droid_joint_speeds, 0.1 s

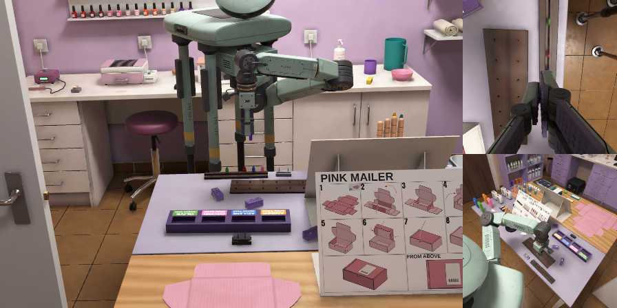R joints -31 107 59 130 57 101 16, 458 -196 183, 0 -1 -100, -84 54 0, 1. Torso joints 599. Base. Camera 1973 -1147 830, -80 47 -38, 52 86 -4

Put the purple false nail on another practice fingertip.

[-0.63, 0.00, -0.07, -0.20, -0.02, 0.16, 0.76, 1.00, 0.003, 0.000, 0.000, 0.00]
